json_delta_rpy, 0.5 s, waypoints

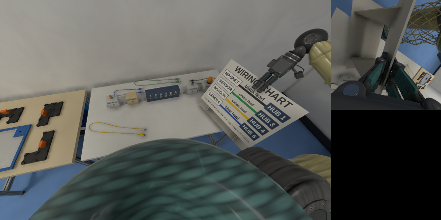R 425 -587 341, -14 47 -87, -25 83 49, 3. Base. Head -14 57. Camera 118 -24 799, 53 -13 -84, -24 -97 0

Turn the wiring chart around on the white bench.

{"arm": {"position": {"x": 6.5, "y": -52.8, "z": 1.0}, "rotation": {"roll": -0.4, "pitch": 0.0, "yaw": -19.0}, "grip": 0.00}, "base": {"forward": 0.1, "left": 0.0, "turn_left": 0.0}}
